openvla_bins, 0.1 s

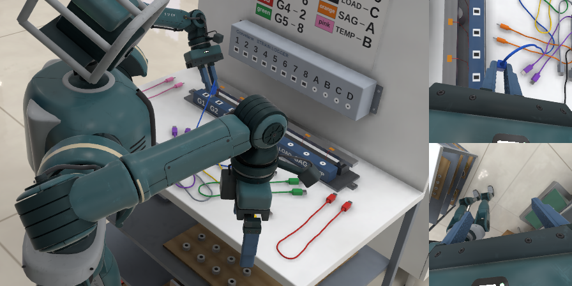R 46 141 1005, -8 82 56, 5 57 -82, 110. L -8 -174 1962, 27 96 5, -83 26 -49, 15. Base. Camera 1090, 8 -82 -56

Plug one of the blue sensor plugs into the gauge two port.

128 128 128 128 128 128 255 127 129 135 123 122 118 0 128 128 128
